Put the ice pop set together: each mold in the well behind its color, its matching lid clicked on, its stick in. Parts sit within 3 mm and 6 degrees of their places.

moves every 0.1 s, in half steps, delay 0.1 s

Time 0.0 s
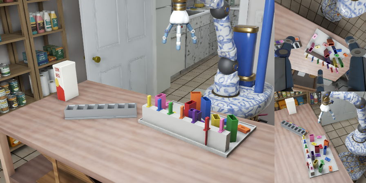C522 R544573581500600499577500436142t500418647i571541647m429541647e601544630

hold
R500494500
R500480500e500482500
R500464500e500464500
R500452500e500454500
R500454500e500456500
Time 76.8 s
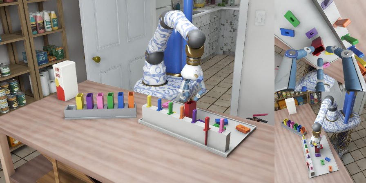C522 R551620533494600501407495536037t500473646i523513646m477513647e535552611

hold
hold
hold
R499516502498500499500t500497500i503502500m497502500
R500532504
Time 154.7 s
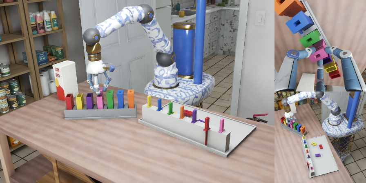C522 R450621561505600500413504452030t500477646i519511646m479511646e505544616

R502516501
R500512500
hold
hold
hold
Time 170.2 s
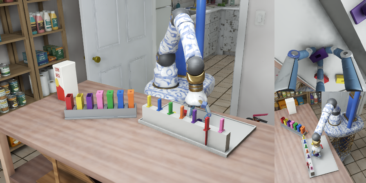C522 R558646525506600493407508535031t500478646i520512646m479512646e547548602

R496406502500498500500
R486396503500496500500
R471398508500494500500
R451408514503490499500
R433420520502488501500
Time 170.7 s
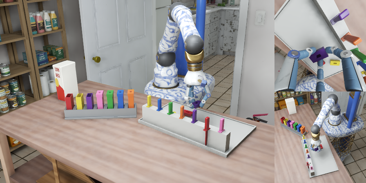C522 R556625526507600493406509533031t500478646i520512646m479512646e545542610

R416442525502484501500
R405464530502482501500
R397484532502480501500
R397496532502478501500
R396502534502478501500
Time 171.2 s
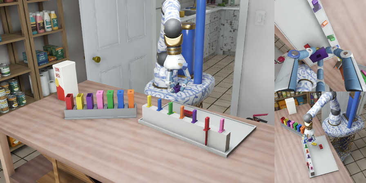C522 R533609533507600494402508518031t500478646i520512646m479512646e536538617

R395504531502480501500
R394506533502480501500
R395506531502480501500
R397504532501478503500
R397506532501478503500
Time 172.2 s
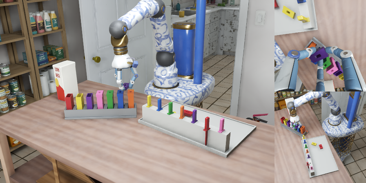C522 R481612549507600498402506482031t500478646i520512646m479512646e518539618

R395506531501480503500e457524482
R397508532500480500500
R399512533500480500500
R403518531502480501500i490493496m512493495
R412522527501482503500
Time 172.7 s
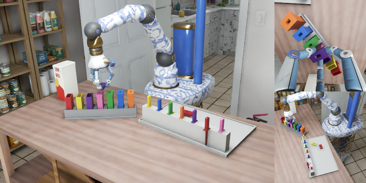C522 R452614558507600500408507462031t500478646i520512646m479512646e505545615

R439528518499488502500
R468530510499494502500
R489520503
hold
hold
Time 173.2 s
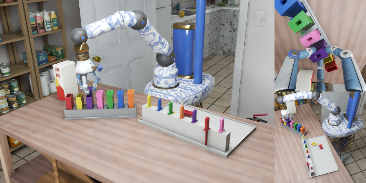C522 R438620562507600500412506453031t500478646i521512646m479513646e496551613

hold
hold
R500504500
R498512499498500499500
R498518499
R500518500
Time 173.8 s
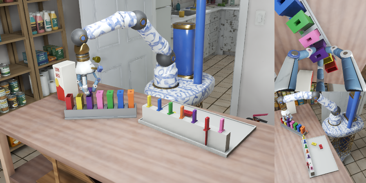C522 R438621562506600500412506454031t500478646i521512646m479513646e496551613

R500514500
R500510500
Ri489494496m511492495
hold
hold
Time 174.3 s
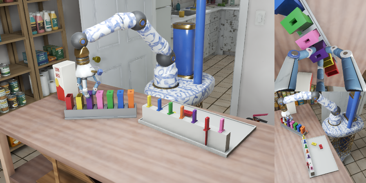C522 R437625562507600499412506454031t500478646i521512646m479512646e496552613

Rt500507497i492496496m508494496
Rt500502499i497498499m503498499
Rt500499500i501500500m500501500
Rt500499500i501500500m499501500
Rt500498500i502501500m499501500
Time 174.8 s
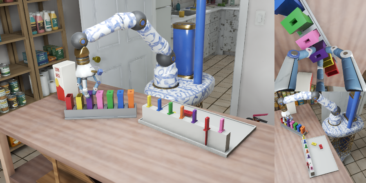C522 R437625562507600499412506454032t500477646i521513646m478513646e496552613

Rt500498500i502501500m498501500
Rt500496500i504502500m497502500
Rt500497500i502501500
Rt500497500i502501500m499500500
Rt500498500m499500500
R500500500
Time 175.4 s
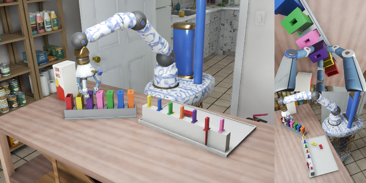C522 R437625562507600500412506454041t500472646i525515646m475515646e496552613

hold
R500498500
R500484500
R500470500
R500470500
R501478503
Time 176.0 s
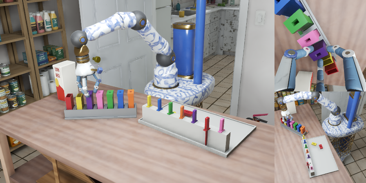C522 R438623562507600500412506454042t500471646i525515646m475515646e496551613

R500490519505500503500
R500496538507498507500
R501498543508496510500
R502500539508496510500
R500508523
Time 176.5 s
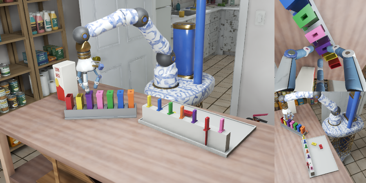C522 R437619568502600503412504452043t500471646i525515646m475515646e499547616

R499516509
R499520502
R502526501
R502532501503500499500i503501502
R500536500i507502505
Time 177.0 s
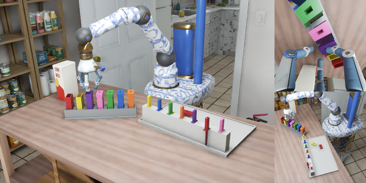C522 R437621571499600505412501452039t500471646i520513643m475515646e501546617

R499534502i510503507
R498532506i513504509
R498530506i516505511
R498526506i518505511
R498502506i521506512
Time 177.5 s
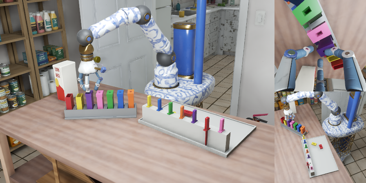C522 R438623570498600504413500451037t500471646i517512639m475515646e501546617

R498480506i523507512
R499474502i520506509
R500478496502500497500i513504504
R499488478497500493500i496499498
R499500464493500489500i488497495
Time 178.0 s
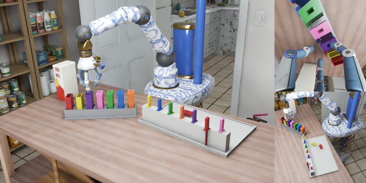C522 R437618571500600506412502452051t500471646i538518652m475515646e501546617

R496508457491500487500i488496495
R497508463492500490500
R499504478494500494500i497499498
Ri498500499
hold
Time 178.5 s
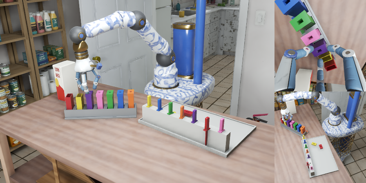C522 R437618562508600500413507451043t500471646i527515647m475515646e495552613

hold
hold
R498512499500502500500
R498526499498504499500
R498532499
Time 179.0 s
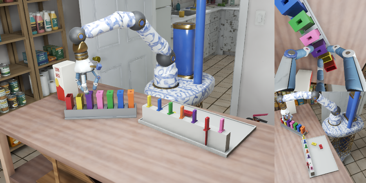C522 R437620562509600499413507452043t500471646i526515646m475515646e495552613

R499528502
R499516502
hold
hold
hold
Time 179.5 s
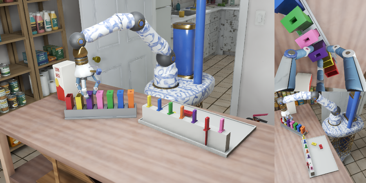C522 R437625562509600498412507453043t500471646i526515646m475515646e494552613

Rt500505500i496498500m504498500
hold
Rt500505500i496498500m504498500
Rt500505500i496497500m504497500
Rt500505500i496497500m504497500
Rt500501499i498499499m502499499
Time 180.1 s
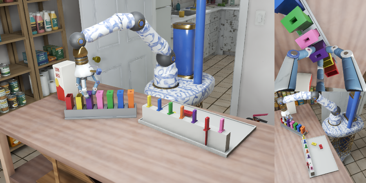C522 R437625562509600498412507453033t500477647i522513647m478513647e494552613

Rt500504498i494497497m506496497
Rt500508496i490494495m510494495
Rt500509496i489494495m511493495
Ri490494496
hold
Rm511493495
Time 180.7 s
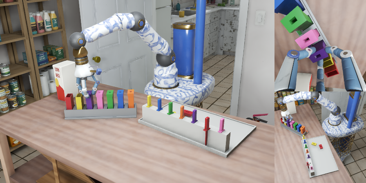C522 R437625562509600498412507453031t500478646i520512646m479512646e494552613

Rt500508497i490494496
R500496500
R500488500
R500482500
R500482500
R500488500
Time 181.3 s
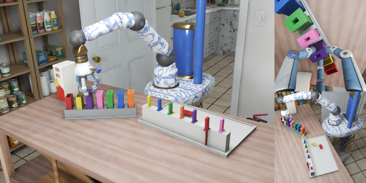C522 R437622562509600498412507453031t500478646i520512646m479512646e494552613

hold
hold
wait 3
R503508499502498501500
R504516500502498504500
R504518500501498506500
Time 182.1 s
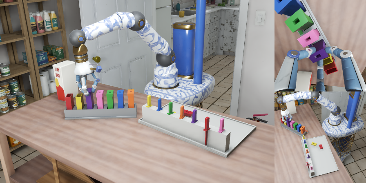C522 R437623562508600499412507452031t500478646i520512646m479512646e494552613

R504516500500496504500
R503510499
hold
R500502500
hold
Rt500506498i493495497m509495497
Rt500502499i497498499m503498499
Rt500499500i501500500m499500500
Rt500499500i501501500m499501500
Rt500498500i502501500m498501500
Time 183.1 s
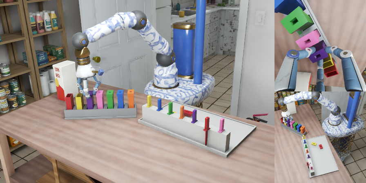C522 R438625562506600499413505451033t500476646i521512646m478512646e496551613

Rt500498500i502501500m498501500
Rt500497500i503502500m497502500
Ri502501500m498501500
Rt500498500i502501500
Rt500498500
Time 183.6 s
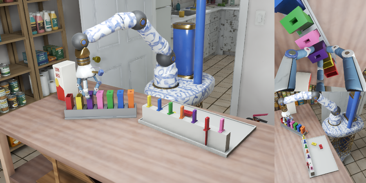C522 R438626562506600499413505451039t500473646i524514646m475514646e496551613

Rm499500500
hold
R500496500i501500500
R500478500
R503458499
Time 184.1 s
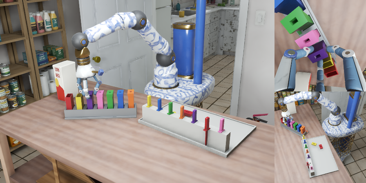C522 R438625562506600499413505451042t500471646i525514646m475514646e496551613

R521444497502496501500
R544442494502492501500
R573454489502484501500
R594470486502480501500
R605486483502478501500
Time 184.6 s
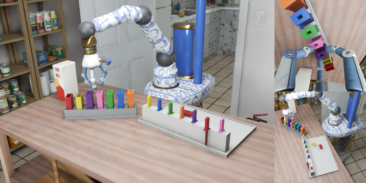C522 R449612560505600500418504444042t500471646i525514646m475514646e502546616

R607494484502478501500
R607500487504476500500
R608504485504476500500
R608506483503476499500
R608504483502478501500
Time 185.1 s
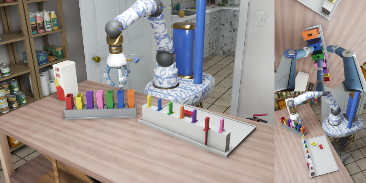C522 R474612557502600503429504429042t500471646i525514646m475514646e517537622

R607504484503478499500
R607504484503476499500
R607508484503476499500
R607510484503478499500
R604522485503478499500
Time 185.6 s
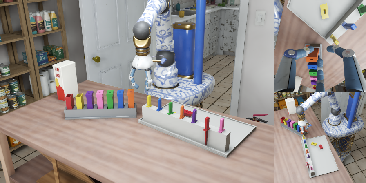C522 R505614553500600506447505415042t500471646i525514646m475514646e526534625

R597536485503478499500
R586556488503480499500
R573572489503484499500
R552582493503490499500
R531586496500494500500
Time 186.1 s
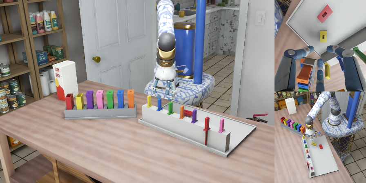C522 R527627549499600509463508408042t500471646i525514646m475514646e531536620

R514572500
R506548502498498499500
R502524501
hold
hold
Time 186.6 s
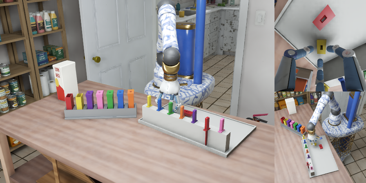C522 R530641549498600509465508407042t500471646i525514646m475514646e532539614

hold
hold
R498516499t500497500i502502500m498502500
R498530496
R498536496498502499500
R498530499
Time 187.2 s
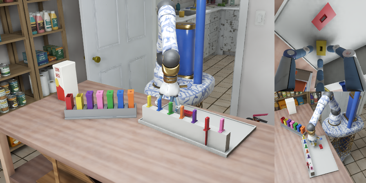C522 R530644549499600509465508407046t500469646i526515646m473515646e532540613

R499518502
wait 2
Rt500502500i499499501m502499500
Rt500504500i497498500m504498500
Ri497498500
Rt500504500i496498500m504498500
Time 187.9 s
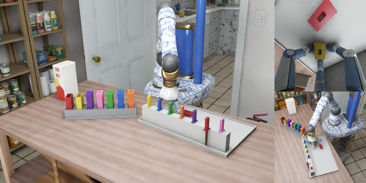C522 R530648548499600508464507407045t500470646i526515646m474515646e531541611

Rt500504500i497498500m504498500
Rt500504500i497498500m504498500
Rt500504500i497498500m504497500
Rt500504500i497498500m504497500
Rt500499500i501500500m504497500
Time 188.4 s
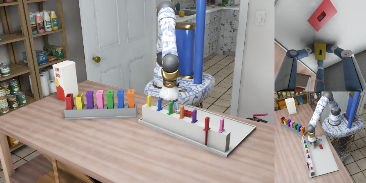C522 R530648548499600508464507407033t500476646i522513646m480512646e531541611

Rt500502499i497498499m503498499
Rt500506498i492495497m507496497
Rt500509496i489494495m509495495
Rt500507498i492496497m507496497
hold
Ri493495497
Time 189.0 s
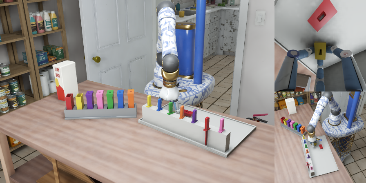C522 R530648548499600508464507407029t500477646i521512646m482511646e531541611

hold
hold
R500476500
R500448500
R499418502
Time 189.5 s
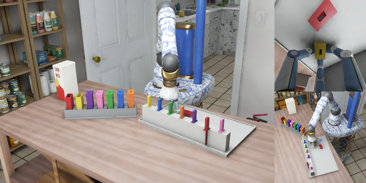C522 R530648548499600508464507407030t500477646i521512646m482511646e531541612

R494400501500502500500
R482392503500508500500t500507497i491494496m509495496
R468394506500514500500t500509496i490493495m510495495
R448406507500524500500i489493495
R433424510499534502500m510494495
